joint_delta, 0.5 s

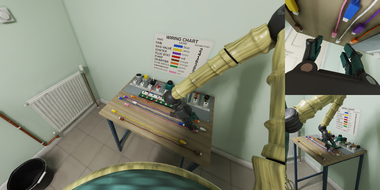R joints 124 22 25 122 -73 -81 5, 524 -306 73, -30 -68 -67, 92 -39 -1, 65. Torso joints 681. Base. Camera 133 2 684, 72 2 -69, 3 -100 0

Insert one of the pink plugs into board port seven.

R470453486478515460509478 T501 B500500500
